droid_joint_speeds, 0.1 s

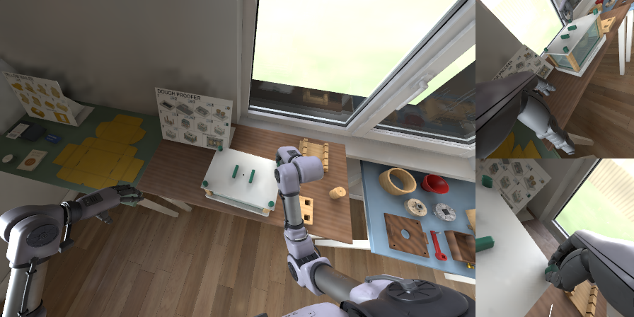R joints 2 -3 126 -9 -89 7, 450 -283 1071, 4 -1 -100, 98 -19 4, 11, tips 15 31 124, 21 57 126, 5 58 125, -12 43 55, -28 40 50. L joints 5 51 121 78 -82 -32, 435 339 1113, 0 0 -100, -50 87 0, 96, tips 15 12 123, 26 -105 124, 5 -106 125, -16 -106 122, -40 -102 103. Torso joints 610. Base. Head -17 63. Camera 220 -19 1703, 43 -13 -89, -30 -95 0

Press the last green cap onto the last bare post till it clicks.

[0.03, -0.01, 0.02, -0.01, -0.05, -0.01, 1.00, 0.000, 0.000, 0.000, 0.000, 0.000, 0.000, 0.000, 0.000, 0.000, 0.000, 0.000, 0.000, 0.000, 0.000, 0.000, 0.00, -0.01, 0.00, -0.01, -0.01, 0.00, 0.00, 0.000, 0.000, 0.000, 0.000, 0.000, 0.000, 0.000, 0.000, 0.000, 0.000, 0.000, 0.000, 0.000, 0.000, 0.000, 0.001, 0.000, 0.000, 0.00, 0.00, 0.00]
